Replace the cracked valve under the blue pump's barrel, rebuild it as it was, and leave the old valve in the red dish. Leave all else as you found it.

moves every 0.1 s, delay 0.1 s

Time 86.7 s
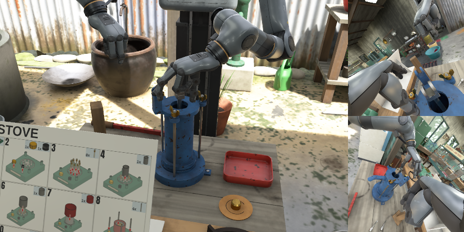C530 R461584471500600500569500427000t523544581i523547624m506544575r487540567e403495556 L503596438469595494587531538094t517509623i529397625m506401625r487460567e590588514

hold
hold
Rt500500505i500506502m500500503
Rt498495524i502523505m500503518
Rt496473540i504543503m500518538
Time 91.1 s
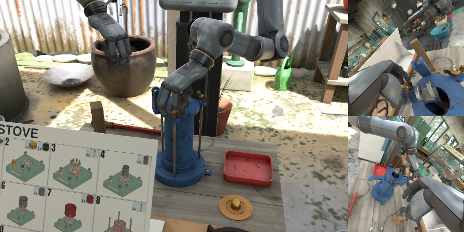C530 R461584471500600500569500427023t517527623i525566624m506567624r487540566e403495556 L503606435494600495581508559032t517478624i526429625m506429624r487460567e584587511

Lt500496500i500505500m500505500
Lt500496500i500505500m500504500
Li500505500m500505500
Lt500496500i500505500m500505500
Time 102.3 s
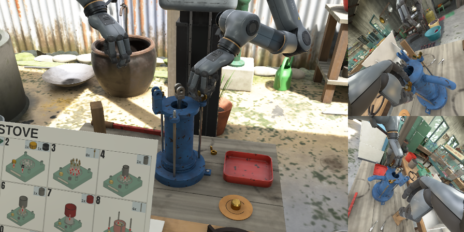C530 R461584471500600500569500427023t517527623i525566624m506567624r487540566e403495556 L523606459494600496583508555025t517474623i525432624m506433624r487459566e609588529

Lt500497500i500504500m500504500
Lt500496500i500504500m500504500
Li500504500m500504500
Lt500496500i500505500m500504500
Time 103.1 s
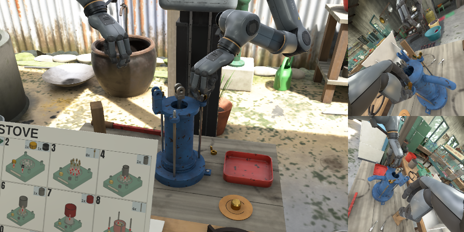C530 R461584471500600500569500427023t517527623i525566624m506567624r487540566e403495556 L522606459494600496583508555013t517469624i525440625m506440625r487459566e609588529

Lt502481493i499509496m500508496
L500500500500499500500t502483494r500500497
L500499500500497500500t502483494i499509497m500509496r500500497
L500499500500494500500m500509497r500500497
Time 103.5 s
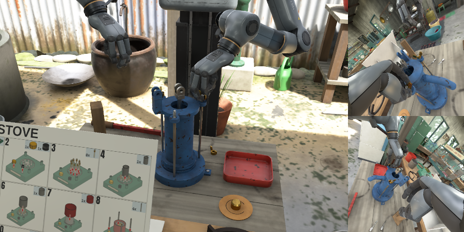C530 R461584471500600500569500427023t517527623i525566624m506567624r487540566e403495556 L523606459494600496583508556009t516466623i525441624m506441624r487459563e609589529

L500500500500491500500r500500497
L500500500500490501500
L500500500500490501500r500499497
L500499500500492500500
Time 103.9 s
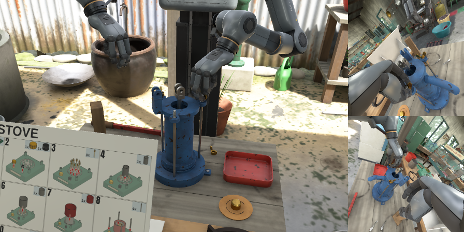C530 R461584471500600500569500427023t517527623i525566624m506567624r487540566e403495556 L522606459494600495575508566008t516466623i525441624m506441624r487459559e607590531

L500498500500495499500
L500498500t503482494m500509496r500499499
L500497500
L500493500i499509497r500499499
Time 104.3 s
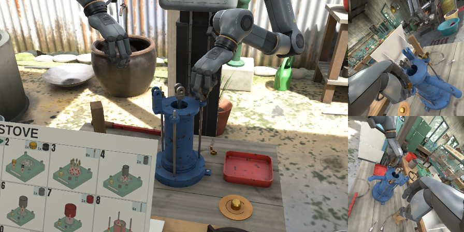C530 R461584471500600500569500427023t517527623i525566624m506567624r487540566e403495556 L522605459495600495570507571008t516466623i525441624m506441624r487458557e605591532

L500487500t503481493i499510497m500510495
L502481502
L505476505t504480493i499510496
L512478512
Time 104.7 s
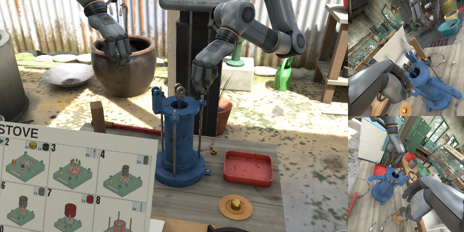C530 R461584471500600500569500427023t517527623i525566624m506567624r487540566e403495556 L523599459495600495570507571008t516466623i525441625m506441624r486457556e605591530

L522485521501500499500
L526503524502501498500
L522526520
L518543515501501499500
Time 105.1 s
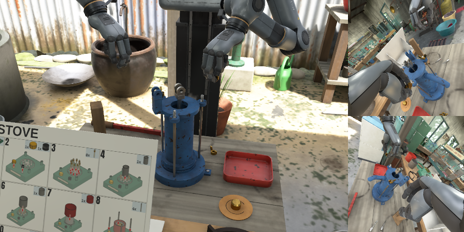C530 R461584471500600500569500427023t517527623i525566624m506567624r487540566e403495556 L532596467496600496571506570008t517466623i525441624m506442624r486457556e610590535

L515549513501501499500
L514551513501500498500
L513551513501500499500
L513550513501501499500e505496529
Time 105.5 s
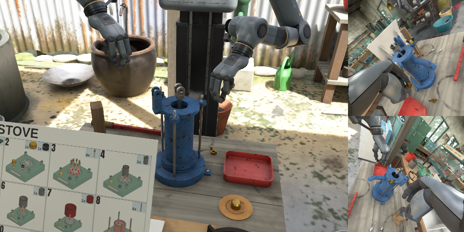C530 R461584471500600500569500427023t517527623i525566624m506567624r487540566e403495556 L539617473498600498572503570008t517466623i525441624m506442624r486457556e617588552

L514549512
L514550512501500499500
L514550512501500499500
L514550512
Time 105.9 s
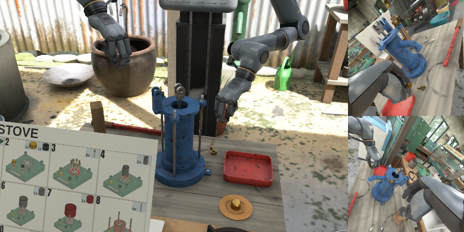C530 R461584471500600500569500427023t517527623i525566624m506567624r487540566e403495556 L545639479499600499572501569008t517466623i525441624m506442624r486457556e619586563

L513548512501501499500
L510542510
L507536507
L504529504
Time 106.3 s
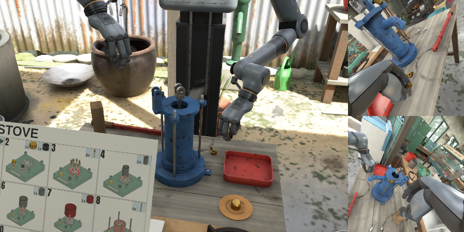C530 R461584471500600500569500427023t517527623i525566624m506567624r487540566e403495556 L550659484500600500573500569008t517466623i525441624m506442624r486457556e619585567

L501522501
L500514500
hold
L500502500
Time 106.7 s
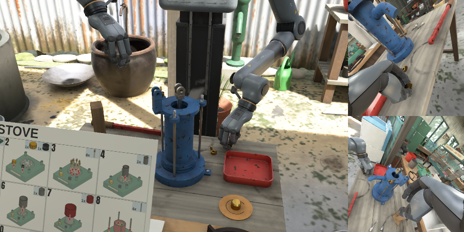C530 R461584471500600500569500427023t517527623i525566624m506567624r487540566e403495556 L551667484500600500573500569008t517466623i525441624m506442624r486457556e617587567

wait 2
L500501500t501490497i500505499m500505498
Lt500501500i500501500m500501500
Li500499500m500499500
L501501500t500501500i500498500m500498500
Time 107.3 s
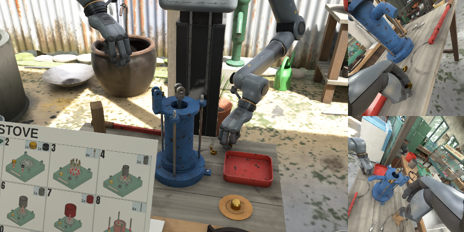C530 R461584471500600500569500427023t517527623i525566624m506567624r487540566e403495556 L551667484500600500573500569010t517467623i525441624m506441624r486457556e617587567

Lt500501500i500498500m500498500
L501498500t500503500i500497500m500497500
L500486500t500510500i501491500m500490500r500501504
L497472500500501500500t500511500i501489500m500489500r500501505
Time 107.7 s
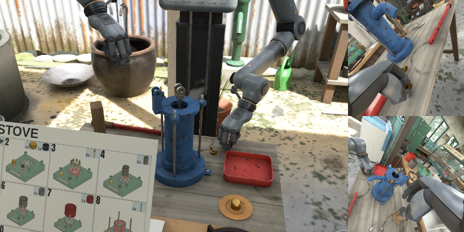C530 R461584471500600500569500427023t517527623i525566624m506567624r487540566e403495556 L551667484500600500573500569014t517469623i525438624m506439624r486457556e617587567

L490462500500503500500t500507500i501492500r500501505
L482456500500506501500m500497500r500501505
L477453499500508501500r500501505e505499488
L475453499499508501500r500501504e502501485
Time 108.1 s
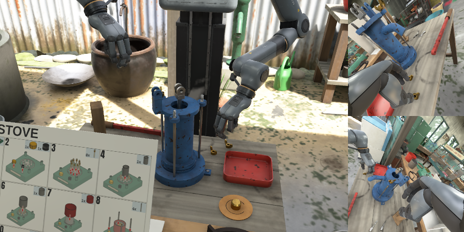C530 R461584471500600500569500427023t517527623i525566624m506567624r487540566e403495556 L546652484499600500576501565034t516478623i526428624m506428624r487459563e621585565

L475454499499508501500e501502480
L475454499500508501500e500503476
L475454499500508501500e497504472
L474453499500509501500e494505469
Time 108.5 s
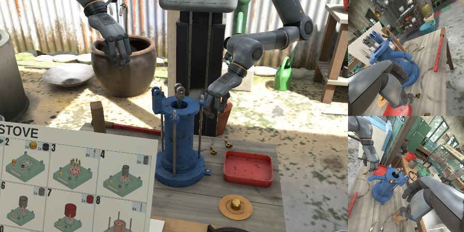C530 R461584471500600500569500427023t517527623i525566624m506567624r487540566e403495556 L535631484498600499583502555035t516479623i526428624m506428624r487460566e621585558

L474454499500509501500
L474454499500508501500
L475454499500508501500
L473456497500509502500
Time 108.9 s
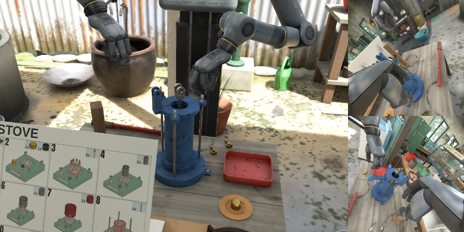C530 R461584471500600500569500427023t517527623i525566624m506567624r487540566e403495556 L524611483497600499590504544035t516479623i526428624m506428624r487460567e617588543

L469463490500510502500
L464472483500511501500
L462485475499511501500
L463498471499510502500e468495466
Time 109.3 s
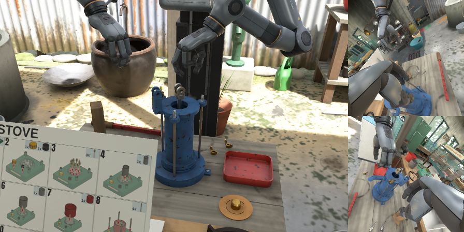C530 R461584471500600500569500427023t517527623i525566624m506567624r487540566e403495556 L511595479495600499595505530035t516479623i526428624m506428624r487460567e606587523

L469506472500508502500
L476507477500506501500
L482506482499505501500
L487505487499503501500
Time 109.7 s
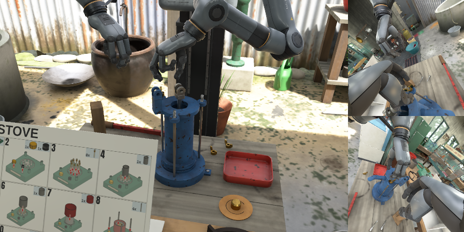C530 R461584471500600500569500427023t517527623i525566624m506567624r487540566e403495556 L496595468494600500598506518035t516479623i526428624m506428624r487460567e594585510

L493503494
hold
L501500500
hold
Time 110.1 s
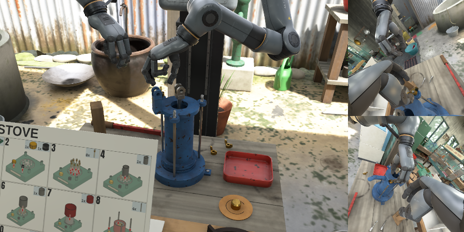C530 R461584471500600500569500427023t517527623i525566624m506567624r487540566e403495556 L493597464493600499599507515035t516479623i526428624m506428624r487460567e591584508

hold
hold
L500511500500504500500
L501522500500506501500
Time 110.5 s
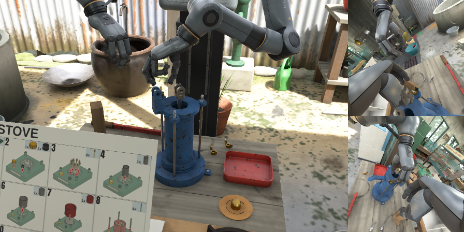C530 R461584471500600500569500427023t517527623i525566624m506567624r487540566e403495556 L493597464493600499599507515035t516479623i526428624m506428624r487460567e591584508

L501523500500504501500
L501517500500502500500
L500508500
L500503500
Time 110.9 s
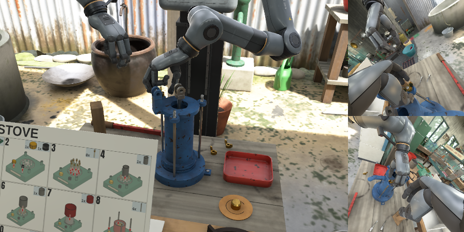C530 R461584471500600500569500427023t517527623i525566624m506567624r487540566e403495556 L493605464492600499599508509035t516479623i526428624m506428624r487460567e593585510

hold
hold
Lt500498500i500502500m500502500
Lt500496500i500504500m500504500
Lt500496500i500504500m500504500
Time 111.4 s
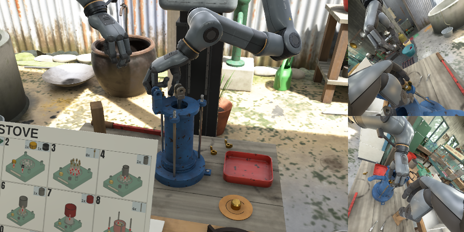C530 R461584471500600500569500427023t517527623i525566624m506567624r487540566e403495556 L493606464492600499599508509032t517478623i526429624m506429624r487460567e593585510

Lt500496500i500504500m500504500
Lt500497500i500504500m500504500
Lt500497500i500504500m500504500
Lt500497500i500504500m500504500
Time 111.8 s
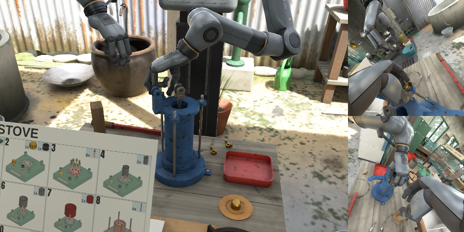C530 R461584471500600500569500427023t517527623i525566624m506567624r487540566e403495556 L493606464492600499599508509023t517473623i525434624m506434624r487460567e593585510

Lt500497500i500504500m500504500
Lt500496500i500504500m500504500
Lt500496500i500505500m500505500
Lt500496500i500505500m500505500
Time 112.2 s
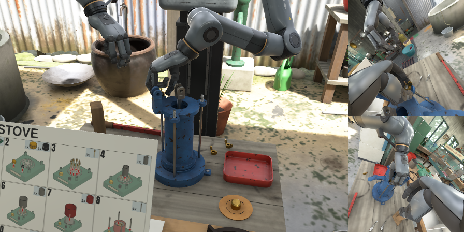C530 R461584471500600500569500427023t517527623i525566624m506567624r487540566e403495556 L493606464492600499599508509014t517469623i525439625m506439625r487460567e593585510

Lt500499500i500499500m500499500
Lt501493498i500504498m500503498r500500499
Lt502485495i499508497m500507496r500500497
Lt502479492i499511496m500511495
L500500500500498500500r500500497
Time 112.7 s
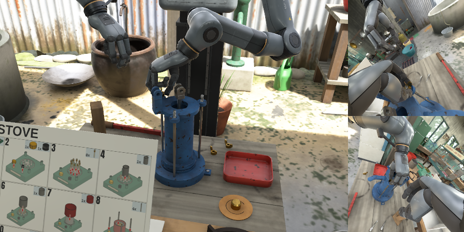C530 R461584471500600500569500427023t517527623i525566624m506567624r487540566e403495556 L493606464492600499599508509010t517467623i525440624m506440624r487460565e593585510

L500500500500495500500t502481493i499511496r500500497
L500499500500492500500r500500497
L500499500500490500500r500500497
L500500500500490500500r500500497
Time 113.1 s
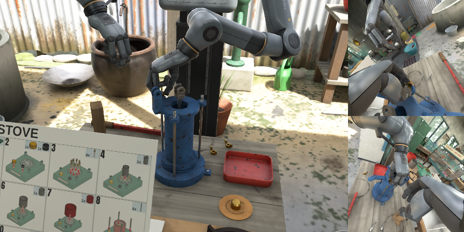C530 R461584471500600500569500427023t517527623i525566624m506567624r487540566e403495556 L493606464492600499598508516008t516465623i525441624m506441624r487460561e593586511

L501500500499491500500
L501499500499494500500r500499498
L500498500500496500500
L500497500
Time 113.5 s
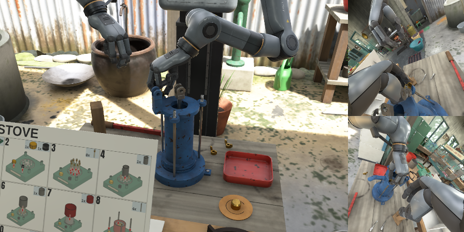C530 R461584471500600500569500427023t517527623i525566624m506567624r487540566e403495556 L493606464493600497596508528008t516465623i525441624m506441624r487459558e592588514

L501495500r500499499
L501490500
L501484500
L503480502500499500500
